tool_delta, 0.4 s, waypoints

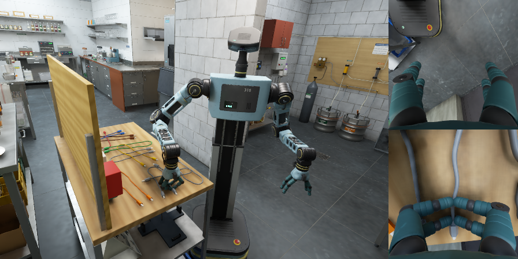R -80 697 865, -1 100 2, 87 0 49, 0, tips 19 -6 109, 19 7 109, -19 8 109, -19 -9 109. L 582 705 911, 0 100 0, 100 0 -6, 112, tips 19 66 131, 19 -66 131, -19 -66 131, -19 66 131. Base. Camera 1540, 2 39 92, 100 -5 0

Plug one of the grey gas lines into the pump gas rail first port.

R500500502t500514487i500480479m500479478r500521478 L501500500500499501500t500500500r500500500 B500500500
